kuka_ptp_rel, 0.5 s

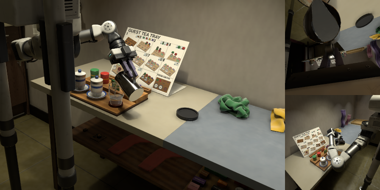R joints -82 72 85 133 62 75 -127, 543 -69 197, -16 -73 -66, 98 -21 0, 15. Torso joints 682. Base. Camera -326 -719 611, 75 51 -42, 59 -80 7

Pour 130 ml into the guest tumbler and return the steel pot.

PTP_REL {A1 -0.72, A2 -0.67, A3 -0.11, A4 -0.33, A5 -0.87, A6 0.29, A7 1.04}
GRIP(0.3)
